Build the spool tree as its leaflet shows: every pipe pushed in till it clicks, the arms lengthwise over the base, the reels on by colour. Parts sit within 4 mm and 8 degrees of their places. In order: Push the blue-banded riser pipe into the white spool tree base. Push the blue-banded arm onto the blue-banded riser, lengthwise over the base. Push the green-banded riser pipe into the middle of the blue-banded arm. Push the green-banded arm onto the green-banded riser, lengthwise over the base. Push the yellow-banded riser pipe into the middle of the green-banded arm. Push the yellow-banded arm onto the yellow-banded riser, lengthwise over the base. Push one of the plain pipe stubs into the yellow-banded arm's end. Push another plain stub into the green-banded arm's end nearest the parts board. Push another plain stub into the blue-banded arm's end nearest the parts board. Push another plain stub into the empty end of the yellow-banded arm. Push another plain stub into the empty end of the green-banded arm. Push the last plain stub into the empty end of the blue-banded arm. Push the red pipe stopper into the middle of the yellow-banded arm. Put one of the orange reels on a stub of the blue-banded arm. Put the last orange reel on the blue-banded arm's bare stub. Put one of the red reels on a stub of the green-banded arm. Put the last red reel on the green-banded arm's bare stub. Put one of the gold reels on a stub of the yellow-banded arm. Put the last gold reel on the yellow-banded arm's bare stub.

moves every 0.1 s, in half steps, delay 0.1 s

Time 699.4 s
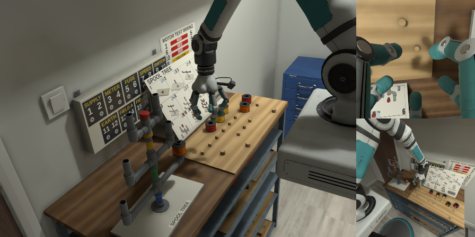C530 R517644510501599489400500496064t500460647i538488646m523532646r476533646l462488647e558507463

R557524589517484492500
R554524589517482492500
R554524589517482492500
R555524588516484491500
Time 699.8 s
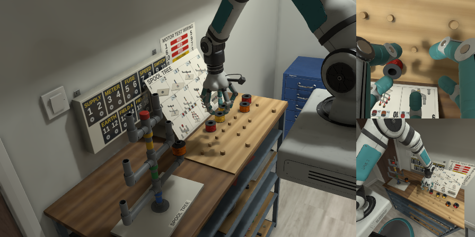C530 R531650533508600503402508482064t500460647i538488646m523532646r476533646l462488647e560512471

R555524588514484492500
R554524589516484493500
R554524589516484493500
R555524588514486492500
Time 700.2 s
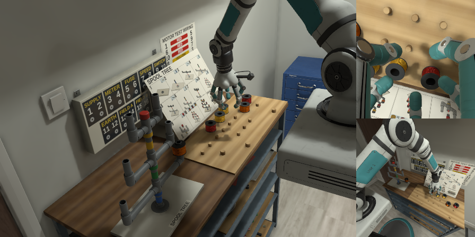C530 R541655550512598512405515473064t500460647i538488646m523532646r476533646l462488647e564520480

R555524588513488493500
R554522586511488495500
R550520582511490495500
R543518572510492496500
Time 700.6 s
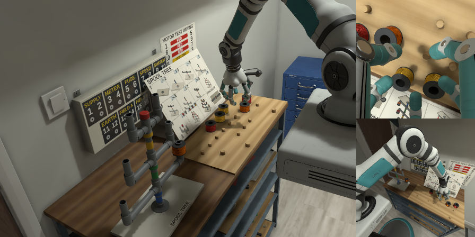C530 R554661570515597521409522466064t500460647i538488646m523532646r476533646l462488647e568529488

R531514553507494499500
R520508533504496499500
R511502514
R503498503503500500500
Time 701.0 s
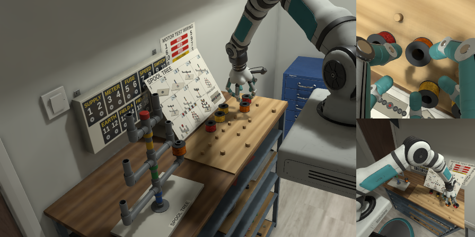C530 R560664580516595525410524463064t500460647i538488646m523532646r476533646l462488647e571535492

hold
hold
hold
hold
R499498496
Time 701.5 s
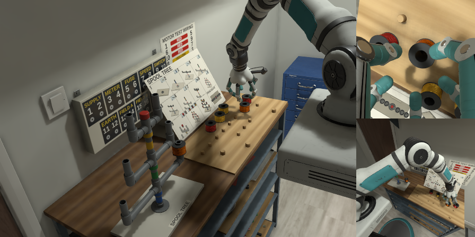C530 R560664581516595526410525463064t500460647i538488646m523532646r476533646l462488647e571535492

hold
R499496496
hold
hold
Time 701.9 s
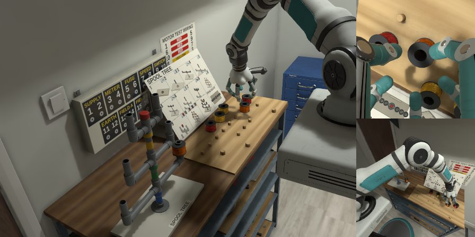C530 R560664580516595526410525463064t500460647i538488646m523532646r476533646l462488647e570534492

hold
R503508500
R504520502
R506534503
R507546504
